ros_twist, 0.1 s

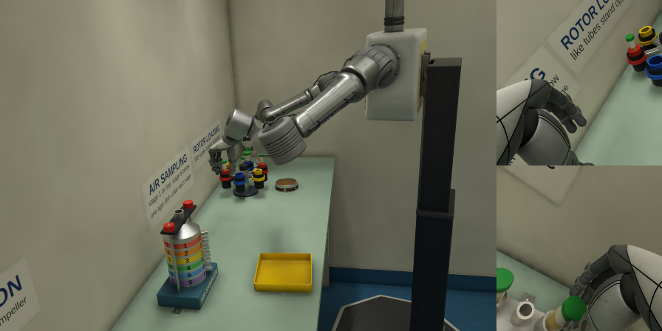R 812 -332 940, 0 0 -100, 100 9 0, 29, tips 15 27 134, 26 73 136, 6 72 135, -11 43 71. L 600 277 1052, 0 0 -100, -96 28 0, 49, tips 13 -18 134, 25 -83 135, 7 -84 136, -11 -43 71. Base. Camera -153 1537 1589, 43 -84 -33, -90 -44 -8

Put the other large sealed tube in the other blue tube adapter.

right_twist: {linear: {x: 0.000, y: 0.000, z: 0.000}, angular: {x: 0.00, y: 0.00, z: 0.00}}
right_gripper: {position: 0.012}
right_thumb: {thumb_x: 0.009, thumb_y: 0.068, thumb_z: -0.027}
right_index: {index_x: 0.001, index_y: -0.032, index_z: -0.008}
right_middle: {middle_x: 0.000, middle_y: -0.032, middle_z: -0.018}
right_ring: {ring_x: 0.000, ring_y: -0.010, ring_z: 0.000}
left_twist: {linear: {x: 0.000, y: 0.000, z: 0.000}, angular: {x: 0.00, y: 0.00, z: 0.00}}
left_gripper: {position: 0.049}
left_thumb: {thumb_x: 0.000, thumb_y: 0.000, thumb_z: 0.000}
left_index: {index_x: 0.000, index_y: 0.000, index_z: 0.000}
left_middle: {middle_x: 0.000, middle_y: 0.000, middle_z: 0.000}
left_ring: {ring_x: 0.000, ring_y: 0.000, ring_z: 0.000}
cmd_vel: {linear: {x: 0.000, y: 0.000}, angular: {z: 0.00}}
